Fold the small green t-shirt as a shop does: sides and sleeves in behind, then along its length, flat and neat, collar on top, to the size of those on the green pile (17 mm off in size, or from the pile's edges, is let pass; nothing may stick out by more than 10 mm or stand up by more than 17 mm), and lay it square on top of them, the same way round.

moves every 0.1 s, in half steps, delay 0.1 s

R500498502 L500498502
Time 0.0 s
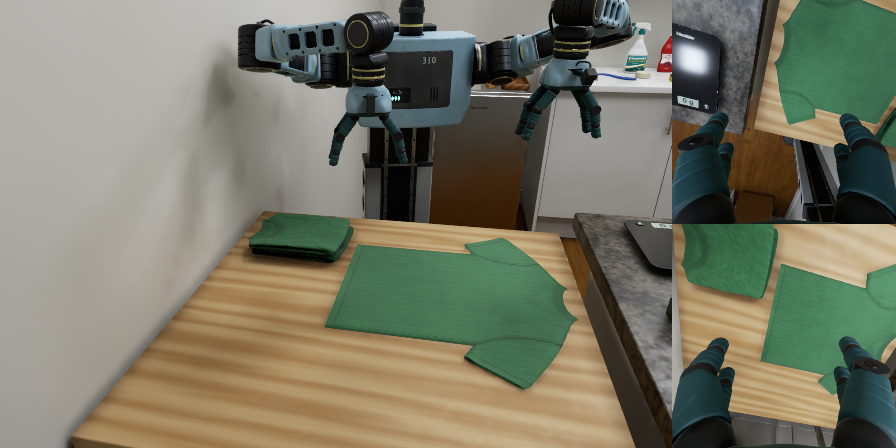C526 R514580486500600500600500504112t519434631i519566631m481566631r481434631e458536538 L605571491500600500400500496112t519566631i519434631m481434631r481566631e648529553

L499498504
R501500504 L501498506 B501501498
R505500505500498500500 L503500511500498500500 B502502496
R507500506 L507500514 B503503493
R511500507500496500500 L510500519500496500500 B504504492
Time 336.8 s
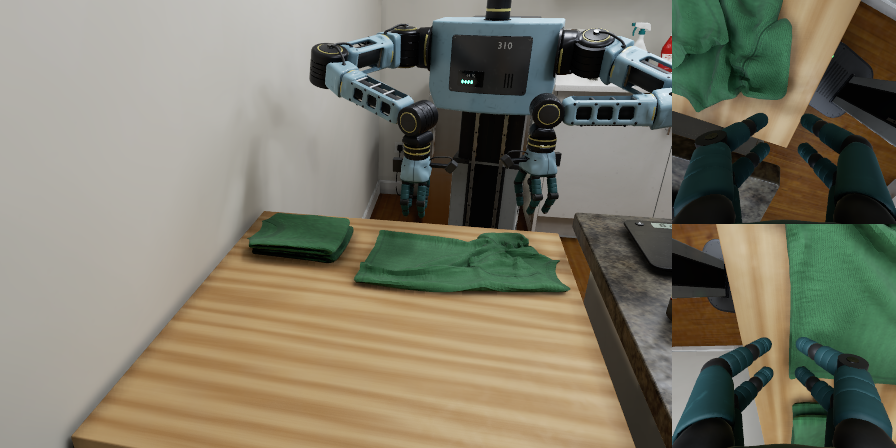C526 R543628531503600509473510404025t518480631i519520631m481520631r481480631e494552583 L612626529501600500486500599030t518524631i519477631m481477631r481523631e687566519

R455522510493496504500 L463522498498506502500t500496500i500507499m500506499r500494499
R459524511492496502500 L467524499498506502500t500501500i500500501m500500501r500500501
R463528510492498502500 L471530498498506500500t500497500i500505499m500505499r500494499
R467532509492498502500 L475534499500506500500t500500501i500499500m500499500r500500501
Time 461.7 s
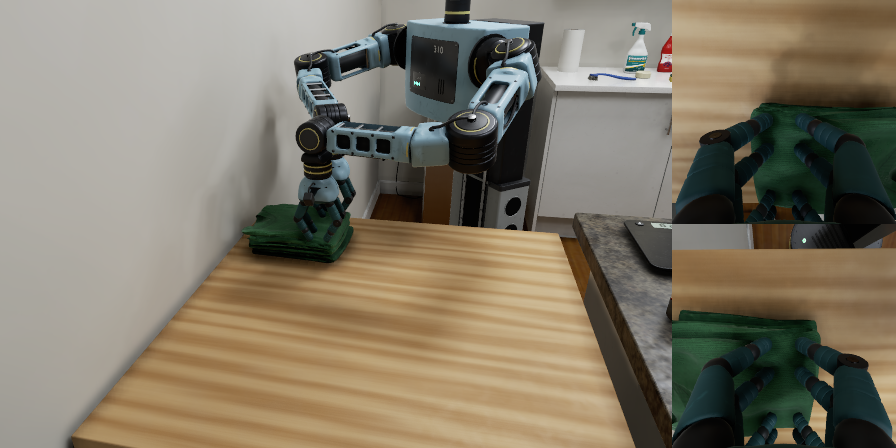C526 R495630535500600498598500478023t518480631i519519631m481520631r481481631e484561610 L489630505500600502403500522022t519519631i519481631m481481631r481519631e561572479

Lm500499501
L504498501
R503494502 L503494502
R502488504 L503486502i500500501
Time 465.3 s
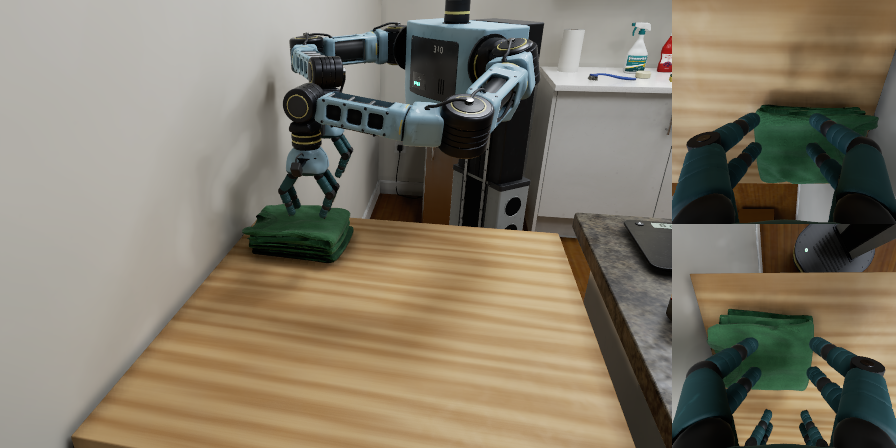C526 R491603539498600499598502478056t518464631i519536631m481535631r481464631e480548616 L483612499500600501403500522054t519536631i519465632m481465632r481535632e557564479

R484456518502500504500t500495500i500506500m500506500r500494500e496474512 L484490478t500505500i500494500
R483456520t500494500i500506500m500506500r500494500e496472515 L484492478t500506500i500493500m500494500r500507500e487500510
R483456520t500495500i500506500m500506500r500494500 L484492478t500506499i500494499m500494499r500506499e486496509
R482456521500500503500t500495500i500506500m500506500r500494500 L486492479t500506499i500493499m500493499r500506499e486498509
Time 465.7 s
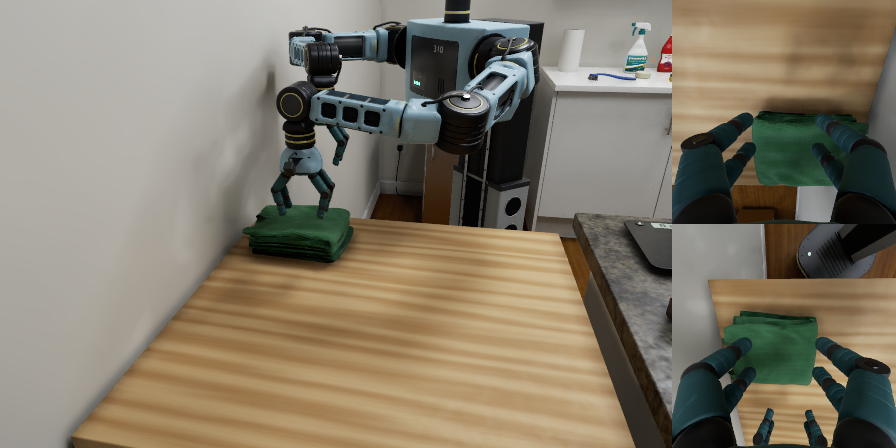C526 R488596542496600500598504478069t518457631i519542631m481542631r481458631e479544618 L481610495500600501403500522067t519542631i519458632m481459632r481542632e555563480

R483456520t500495500i500506500m500506500r500494500 L484492478499500502500t500506500i500494500m500493500r500506500
R480456520503500502500t500494500i500506500m500506500r500494500 L485492476t500505500i500494500m500494500r500506500
R480458520t500494500i500506500m500506500r500494500 L486494475t500504500i500495500m500495500r500505500
R482458521503500502500t500495500i500506500m500506500r500494500 L486494475t500505500i500494500m500495500r500506500
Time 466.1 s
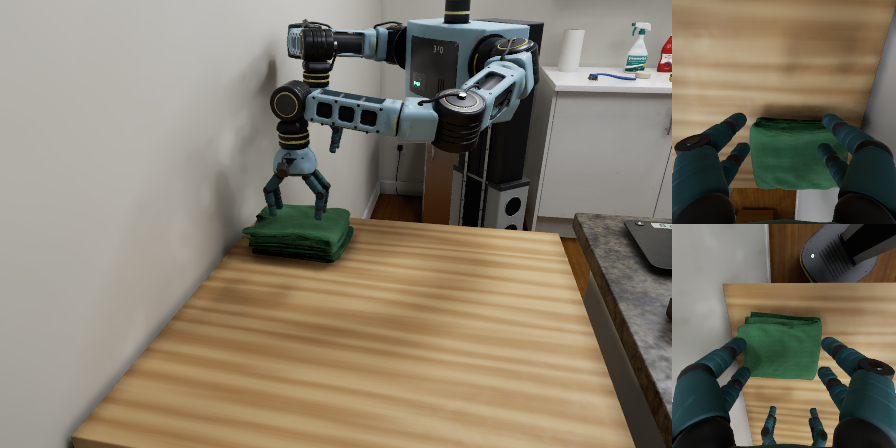C526 R485589545495600500597505478081t518451631i519548631m481548631r481452631e479540620 L478610491500600501403500522081t519549631i519452631m481451631r481548631e553562481

R483460520t500495500i500506500m500506500r500494500 L488494476497500500500t500505500i500494500m500494500r500506500
R483462520500500503500t500495500i500506500m500506500r500494500 L488494476t500506500i500494500m500494500r500506500
R481464518500500503500t500494500i500506500m500506500r500494500 L490496477t500505500i500495500m500494500r500505500
R483466520t500495500i500506500m500506500r500494500 L490496477t500506500i500494500m500494500r500506500
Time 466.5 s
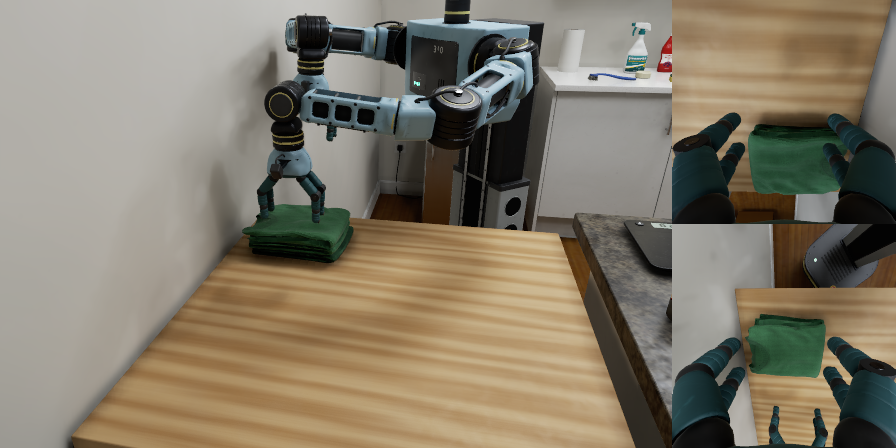C526 R482583547494600501597506478094t518445632i519555631m481555631r481445631e479537623 L475609487500600500403500523093t519555631i519445632m481445631r481555631e552561482

R484466518t500494500i500506500m500506500r500494500 L490496480t500505500i500494500m500494500r500506500
R485468516500500503500t500495500i500505500m500505500r500495500 L492496481t500505500i500494500m500494500r500506500
R486472515t500494500i500506500m500506500r500494500 L493498482t500505500i500494500m500495500r500506500
R486476515i500505500m500505500r500495500 L495498484t500505500i500495500m500495500r500505500
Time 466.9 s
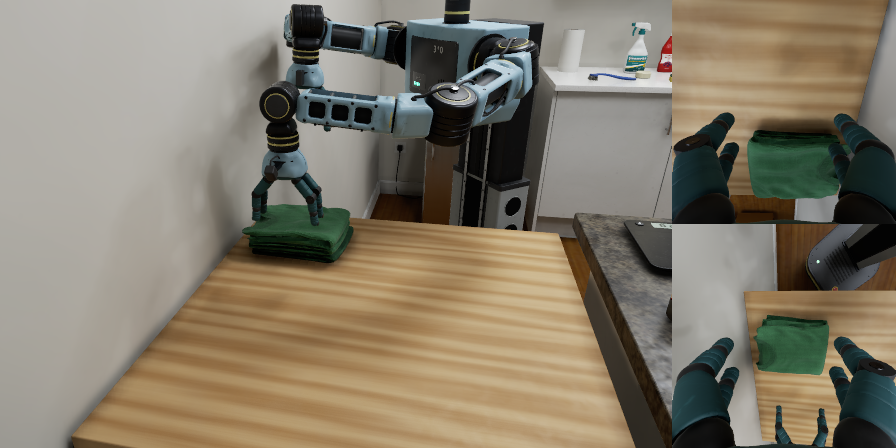C526 R479578550493600501597507478108t518438631i519562631m481562631r481438631e478535625 L474609483500600500403500523107t519562631i519438631m481438631r481562631e550560483

R489478514502500501500 L495498486
L497498490r500502500
hold
hold
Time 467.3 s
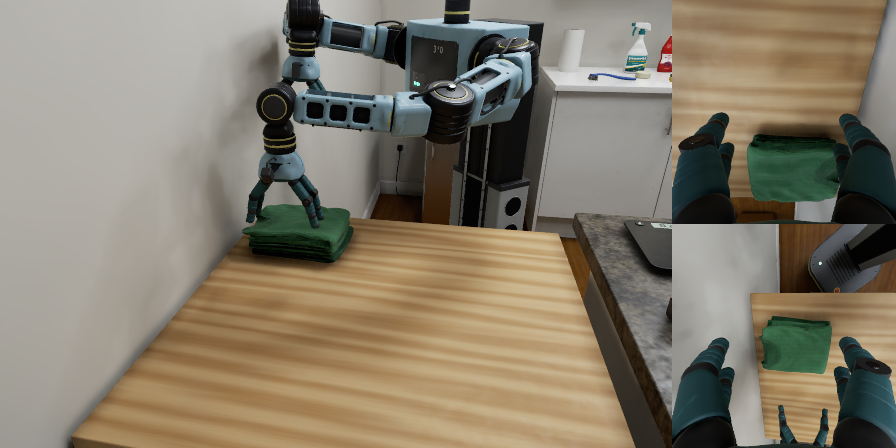C526 R477575552492600502597508479112t518434631i519566631m481566631r481434631e478534626 L473609481500600500403500522112t519566631i519434631m481434631r481566631e549559484

hold
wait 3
R502522497t500502500i500497501m500497501r500503501
R505546494t500507502i500488504m500488504r500512504
R504566491500502497500t500504500i500495500m500495500r500505500
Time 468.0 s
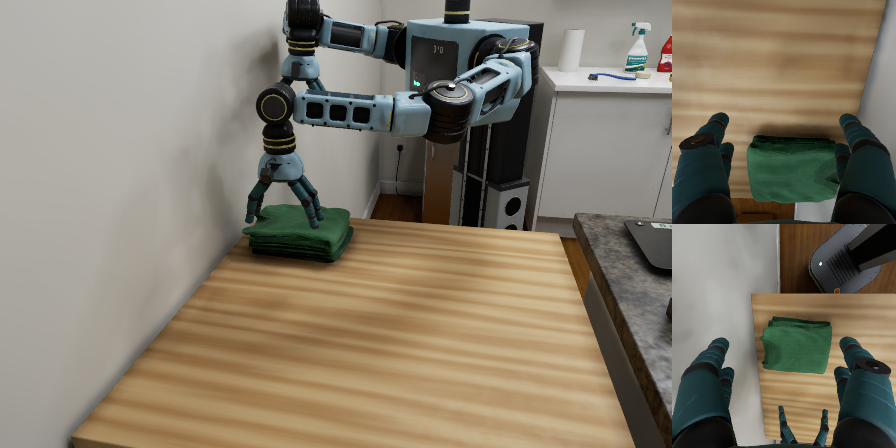C526 R477576551492600502597508479112t518436632i519565631m481565631r481435632e478535625 L473609480500600500403500522112t519566631i519434631m481434631r481566631e549559484

R504570491t500509499i500491499m500491499r500508499
R504570491498500496500t500508499i500494498m500494498r500506498
R506568492t500509499i500492499m500492499r500508499
R506566492497500498500t500509499i500491499m500491499r500510499
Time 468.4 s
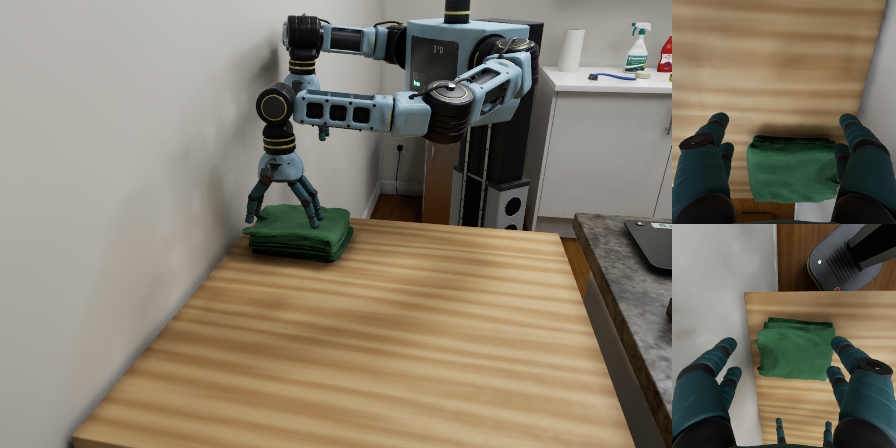C526 R478587550494600502597507478093t518446632i519555632m481555632r481445632e478541625 L472609480500600500403500522112t519566631i519434631m481434631r481566631e549559484

R506564492t500503501i500494501m500495501r500505501
R503562492500500497500t500503500i500497500m500497500r500502500
R503558492500500497500t500505500i500496500m500496500r500504500
R502556494500500497500t500503499m500497499r500502499
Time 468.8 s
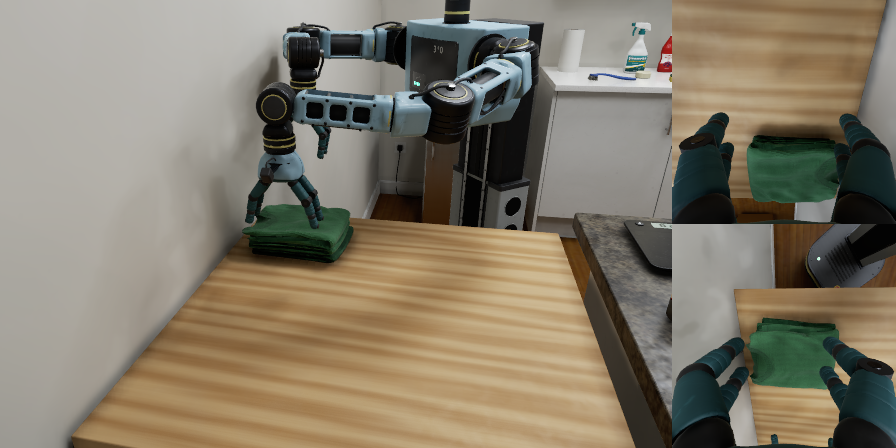C526 R478598548495600502597505478081t518451632i519548632m481549632r481451632e478545623 L473609480500600500403500522112t519566631i519434631m481434631r481566631e549559484

R502554497498500496500t500504499m500497499r500503499
R502550497t500502500i500497500m500496500r500503500
R501548498t500504500i500495500m500495500r500505500
R500546497498500499500t500510500i500486500m500486500r500514500
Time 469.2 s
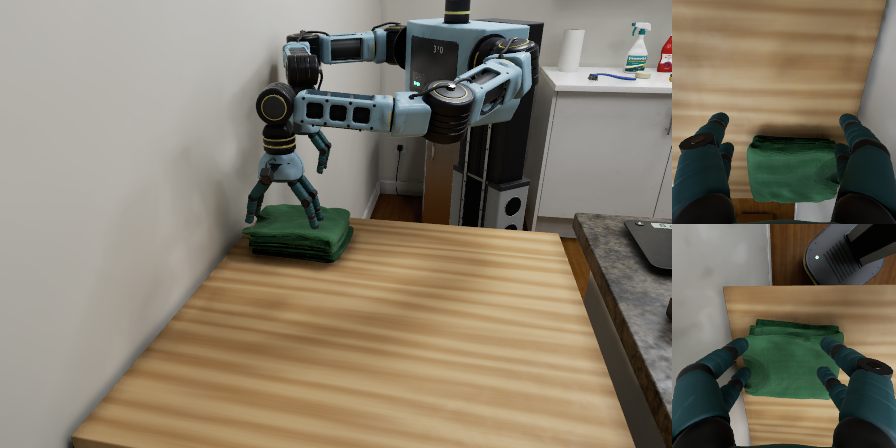C526 R478606547497600501598503478073t518456631i519545631m481545631r481454631e478550623 L472609480500600500403500522112t519566631i519434631m481434631r481566631e549559484

R501546496498500496500t500503500i500497500m500496500r500504500
R501544496t500498500i500502500m500502500r500499500
R500542497
R500540497498500499500
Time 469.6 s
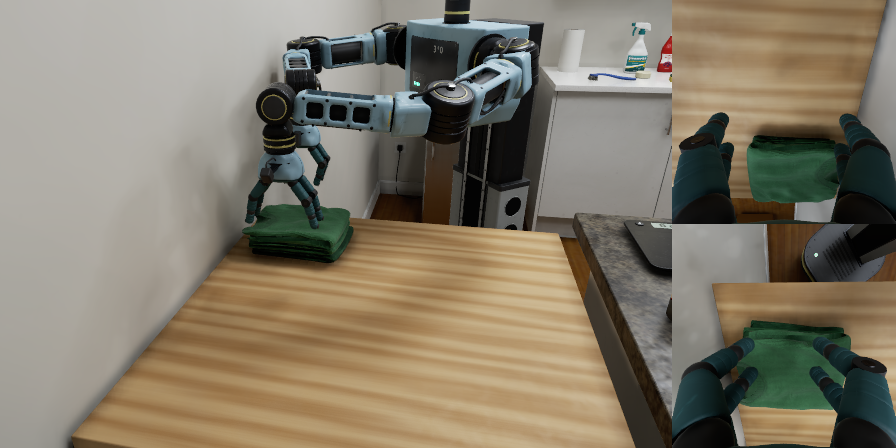C526 R478614546499600501598501478065t518459631i519540631m481540631r481460631e478553622 L473609480500600500403500522112t519566631i519434631m481434631r481566631e549559484

R500536500498502499500
R500534500498502496500
R500530500
R502528501498500496500
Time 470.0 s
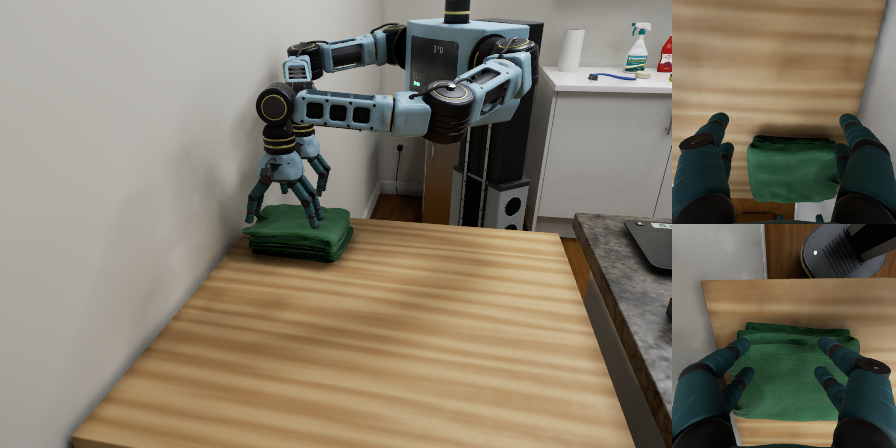C526 R478620545500600500597500477070t518457631i519543631m481543631r481457631e479556621 L473609480500600500403500522112t519566631i519434631m481434631r481566631e549559484

R502526501
R500522503500500497500
R500520503500500497500
R500520503
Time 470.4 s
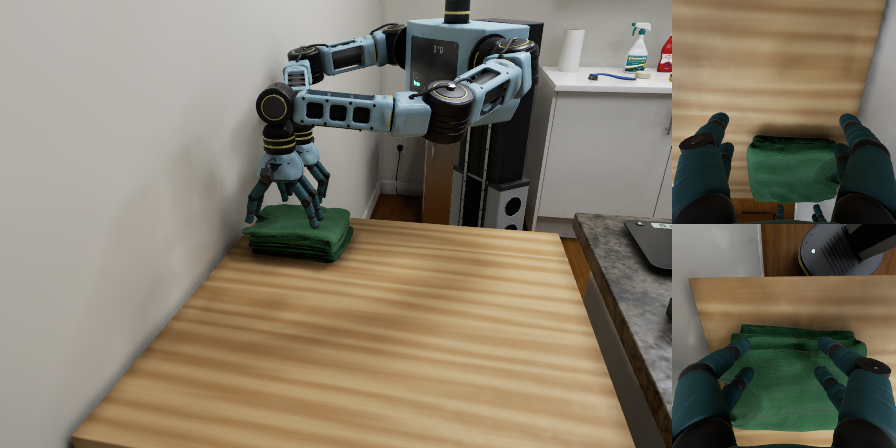C526 R478624545502600500597498477070t518457631i519543631m481543631r481457631e479558621 L473609480500600500403500522112t519566631i519434631m481434631r481566631e549559484

R500518503500500497500
R500516503
R502512501497500498500
R502508504
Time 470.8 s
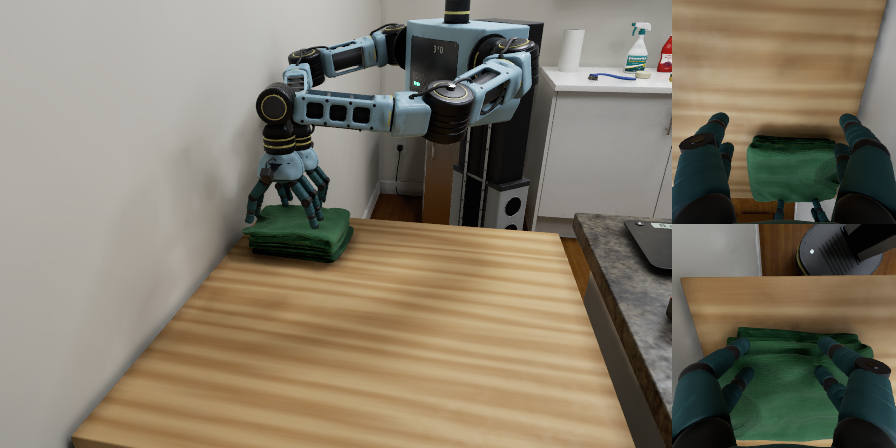C526 R478627545504600500597496477070t518457631i519543631m481543631r481457631e479560621 L473609480500600500403500522112t519566631i519434631m481434631r481566631e549559484

R502504507498500499500
R503500510
R503500510
R504500511
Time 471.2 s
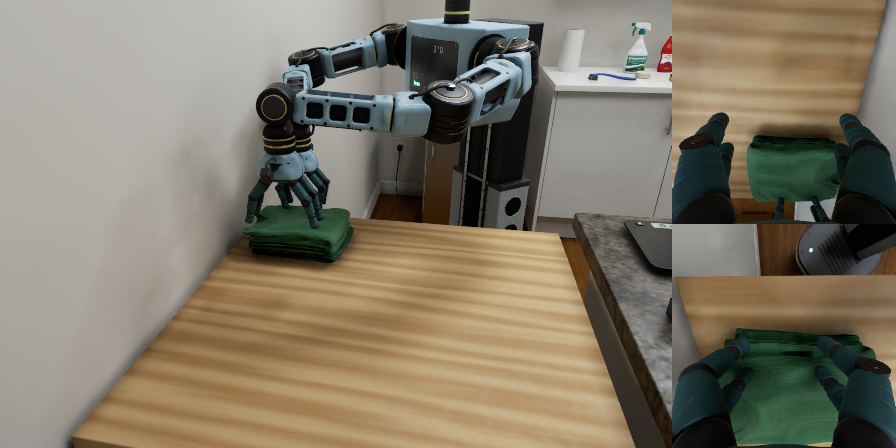C526 R478628546504600499597495477070t518457631i519543631m481543631r481457631e479560622 L473609480500600500403500522112t519566631i519434631m481434631r481566631e549559484

hold
R504498508
R504498508
hold
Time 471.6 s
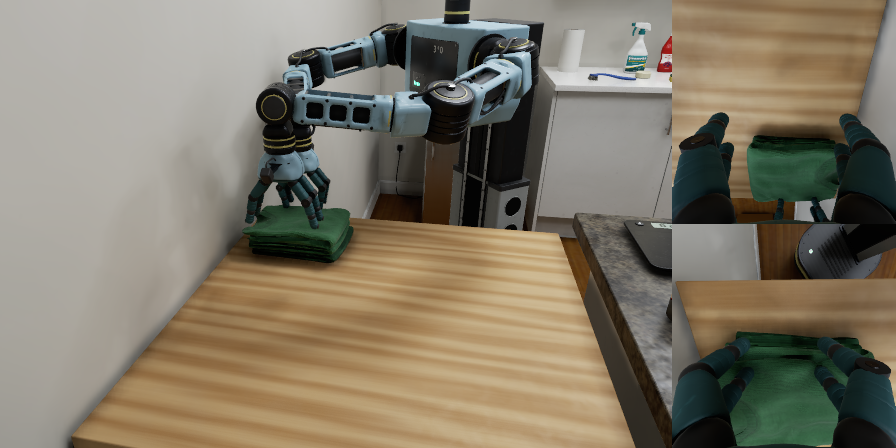C526 R478628547505600499597495477070t518457631i519543631m481543631r481457631e479560623 L473609480500600500403500522112t519566631i519434631m481434631r481566631e549559484

R501498506
R500492503
R500486503
R502476504
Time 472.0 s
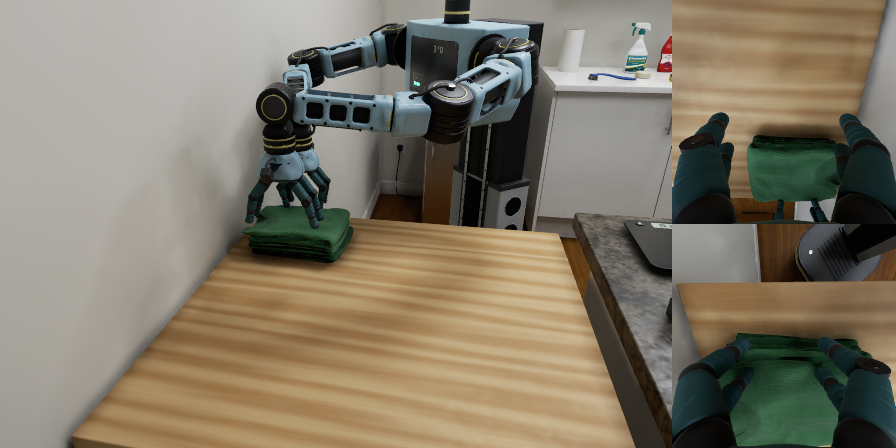C526 R478628547505600499597495477070t518457631i519543631m481543631r481457631e479560624 L472609480500600500403500522112t519566631i519434631m481434631r481566631e549559484

R502466504
R502456504
R502448504
R504446505
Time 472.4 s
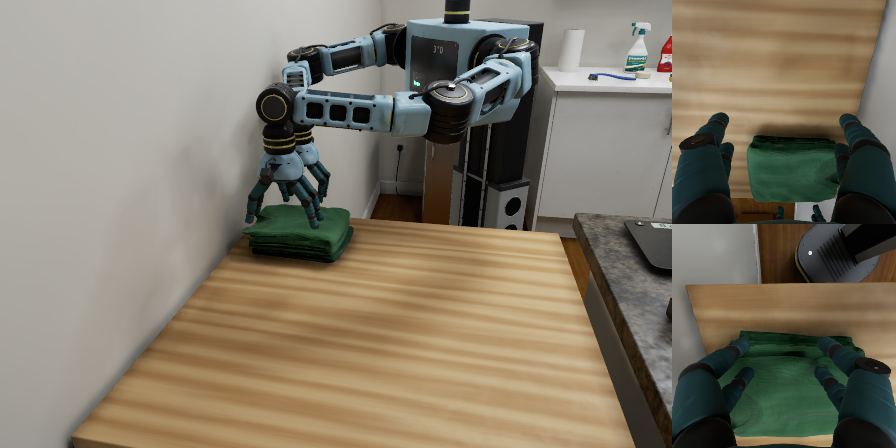C526 R478622548504600499597495477070t518457631i519543631m481543631r481457631e478557625 L472609480500600500403500522112t519566631i519434631m481434631r481566631e549559484

R504448505
R504462505
hold
hold
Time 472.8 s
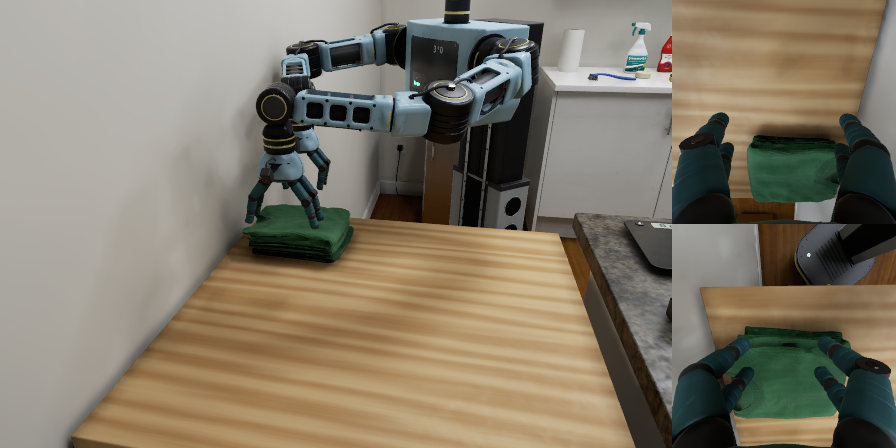C526 R479616548504600499597495477070t518457631i519543631m481543631r481457631e478555625 L473609480500600500403500522112t519566631i519434631m481434631r481566631e549559484

hold
hold
R494504511502500501500t500504500i500496500m500496500r500504500
R488510519503500502500t500505500i500493500m500493500r500507500
R485516524504500505500i500496500m500496500r500504500
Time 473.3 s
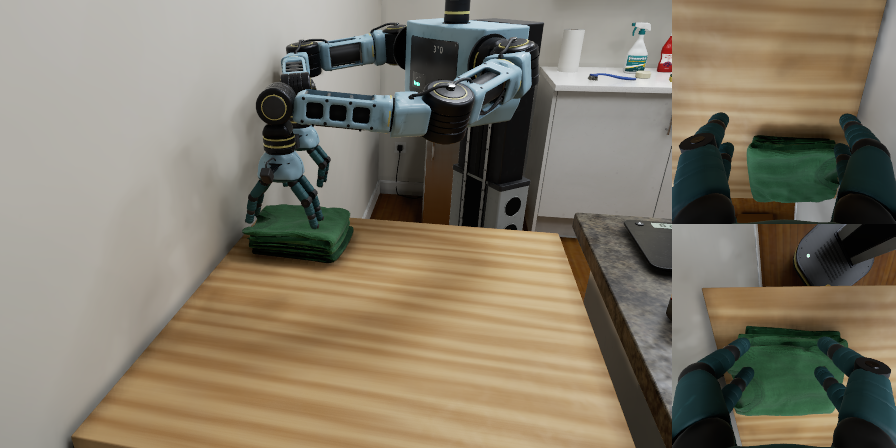C526 R478615548504600499597495477069t518458631i519543631m481542631r481458631e477554626 L472609480500600500403500522112t519566631i519434631m481434631r481566631e549559484

R485518526504500505500t500505500i500491500m500495500r500504500
R486518525504500505500t500505500i500495500m500495500r500505500
R488520523504500505500t500510500i500490500m500490500r500510500
R488520519504500505500t500505500i500494499m500492499r500508499
